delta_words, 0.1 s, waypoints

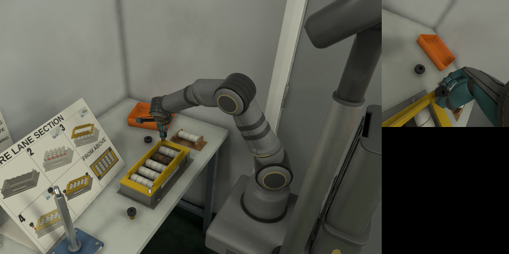R -88 728 972, 1 100 0, 10 0 100, 22, tips 12 22 104, 21 56 105, 6 57 105. Base. Camera 1582, 2 58 82, 100 -3 0

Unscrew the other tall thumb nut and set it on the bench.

R left 1 ccw 30 close 15t502519494i498489497m500493498 B501500500
